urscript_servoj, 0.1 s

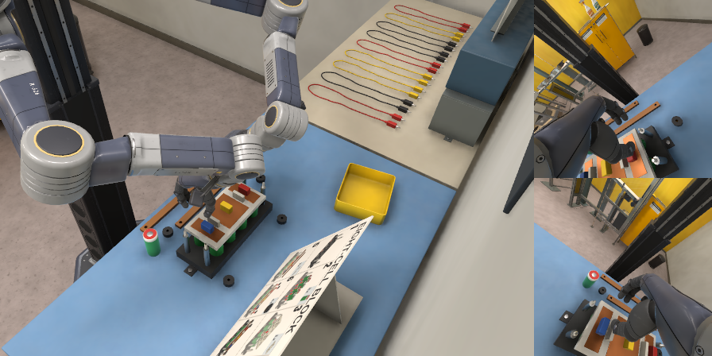R joints 15 79 -106 67 115 -94 -129, 401 -75 139, 0 0 -100, -100 2 0, 39, tips 15 20 124, 24 74 125, 6 74 125, -10 40 66, -21 39 60. L joints 16 76 -100 66 110 -99 -130, 406 81 139, -1 0 -100, 100 -1 -1, 40, tips 15 -20 124, 23 -75 126, 6 -74 125, -10 -40 66, -21 -39 59. Torso joints 722. Base. Camera 830 -519 889, -34 59 -73, 83 55 5
servoj([0.2612, 1.3812, -1.8421, 1.1704, 2.0126, -1.6428, -2.2449]) # right
rq_move(151) # right
set_thumb([0.015, 0.020, 0.124]) # right
set_index([0.024, 0.074, 0.125]) # right
set_middle([0.006, 0.074, 0.125]) # right
set_ring([-0.010, 0.040, 0.066]) # right
set_little([-0.021, 0.039, 0.060]) # right
servoj([0.2739, 1.3243, -1.7524, 1.1470, 1.9154, -1.7234, -2.2671]) # left
rq_move(149) # left
set_thumb([0.015, -0.020, 0.124]) # left
set_index([0.023, -0.075, 0.126]) # left
set_middle([0.006, -0.074, 0.125]) # left
set_ring([-0.010, -0.040, 0.066]) # left
set_little([-0.021, -0.039, 0.059]) # left
set_torso([0.722])
set_base([0.000, 0.000, 0.0000])

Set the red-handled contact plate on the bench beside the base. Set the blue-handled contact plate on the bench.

servoj([0.2241, 1.3685, -1.8321, 1.0456, 1.9983, -1.6793, -2.3223]) # right
set_index([0.024, 0.074, 0.126]) # right
set_middle([0.006, 0.074, 0.126]) # right
set_ring([-0.010, 0.040, 0.067]) # right
servoj([0.1700, 1.3182, -1.7355, 0.9986, 1.9186, -1.7330, -2.3156]) # left
set_thumb([0.015, -0.019, 0.124]) # left
set_ring([-0.010, -0.041, 0.066]) # left
set_torso([0.723])
set_base([0.000, 0.000, -0.0002])
